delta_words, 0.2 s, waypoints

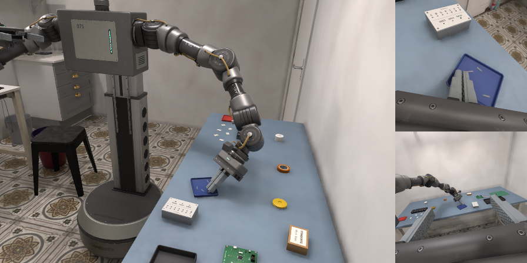R -591 110 993, 92 7 -39, -38 -11 -92, 110. L 65 526 741, -62 71 -34, -48 0 88, 2. Camera 549, 2 40 91, 100 -4 0

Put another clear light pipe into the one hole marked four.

R right 0 L left 3 up 7 away 6 ccw 6 open 4
